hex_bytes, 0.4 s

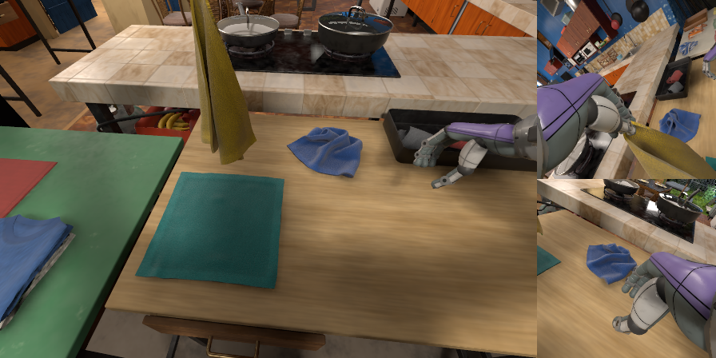R 312 333 313, -30 95 -3, -10 0 99, 41, tips 15 19 124, 21 75 125, 4 75 125, -13 75 121. L -100 61 438, 26 95 19, -80 32 -50, 0, tips 15 -41 126, 21 -54 127, 4 -51 127, -13 -47 122. Base. Head 0 49. Camera 1305, 0 75 66, 100 0 0

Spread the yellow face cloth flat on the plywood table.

8008008008008008009338008008008008008008008008008008008009528AE76A78D88295FFFF800800800800800800800800800800800800800800800800800
